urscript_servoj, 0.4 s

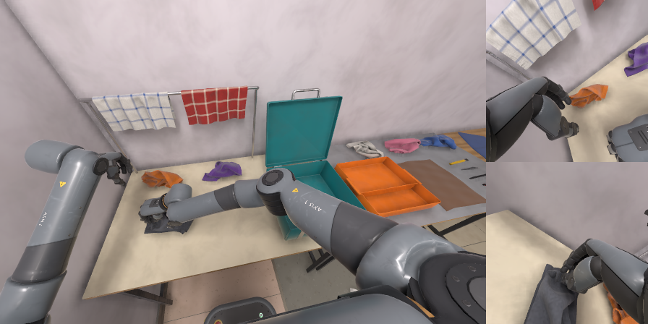R joints 70 0 -97 62 70 -11 8, 491 299 43, 5 27 -96, 19 94 27, 0, tips 16 44 121, 24 56 124, 6 55 123, -13 53 121. L joints 13 38 -1 116 31 -87 20, 572 341 237, 0 0 -100, -100 -2 0, 40, tips 17 -18 124, 26 -75 125, 6 -75 125, -15 -75 121. Torso joints 726. Base. Head -10 45. Camera 130 -14 683, 70 -12 -71, -17 -98 0
servoj([1.2148, 0.0016, -1.6933, 1.0736, 1.2146, -0.1858, 0.1332]) # right
rq_move(255) # right
set_thumb([0.016, 0.044, 0.121]) # right
set_index([0.024, 0.056, 0.124]) # right
set_middle([0.006, 0.055, 0.123]) # right
set_ring([-0.013, 0.053, 0.121]) # right
servoj([0.2329, 0.6632, -0.0094, 2.0256, 0.5483, -1.5227, 0.3575]) # left
rq_move(148) # left
set_thumb([0.017, -0.018, 0.124]) # left
set_index([0.026, -0.075, 0.125]) # left
set_middle([0.006, -0.075, 0.125]) # left
set_ring([-0.015, -0.075, 0.121]) # left
set_torso([0.726])
set_base([0.000, 0.000, 0.0000])
set_head([-0.1736, 0.7864])

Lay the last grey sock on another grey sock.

servoj([1.1986, -0.0371, -1.6989, 1.0179, 1.2231, -0.1326, 0.1080]) # right
set_thumb([0.017, 0.045, 0.121]) # right
set_index([0.024, 0.052, 0.123]) # right
set_middle([0.006, 0.055, 0.124]) # right
set_ring([-0.013, 0.052, 0.121]) # right
set_thumb([0.016, -0.019, 0.124]) # left
set_ring([-0.015, -0.076, 0.121]) # left
set_base([0.000, 0.000, 0.0003])
